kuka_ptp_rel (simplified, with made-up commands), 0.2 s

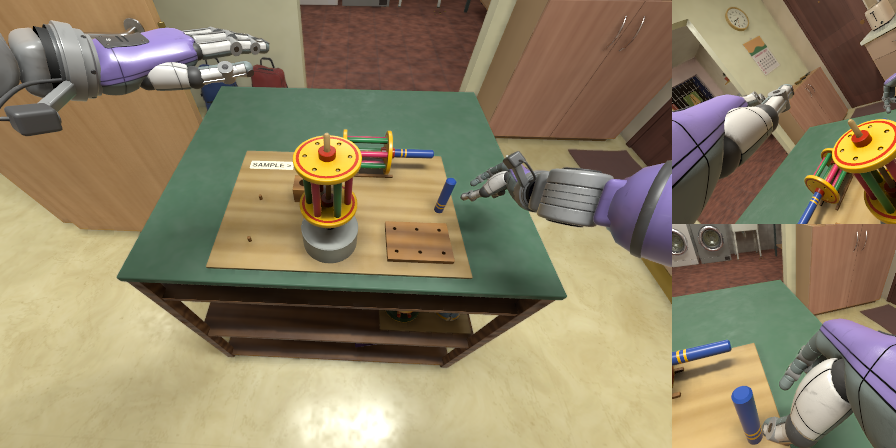R joints 106 62 -111 102 21 -36 131, 591 -260 110, 33 47 -82, 82 -57 0, 19, tips 15 23 125, 15 71 126, 6 44 74, -10 40 66. L joints 116 78 -88 122 94 -27 -3, 504 175 328, 33 -33 -88, -63 62 -47, 29, tips 61 -101 76, 26 -142 98, 4 -147 108, -17 -138 104. Torso joints 435. Base. Head 3 53. Camera 158 4 549, 60 3 -80, 5 -100 0

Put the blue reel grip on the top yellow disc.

R: PTP_REL {A1 -0.10, A2 -0.39, A3 0.10, A4 -0.27, A5 0.03, A6 -0.11, A7 0.08}
R: GRIP(18.8)
L: GRIP(30.0)
L: SET_thumb({thumb_x -2.3, thumb_y -0.6, thumb_z 1.1})
L: SET_middle({middle_x -0.2, middle_y -5.0, middle_z -5.0})
L: SET_ring({ring_x 0.0, ring_y -3.7, ring_z -2.8})
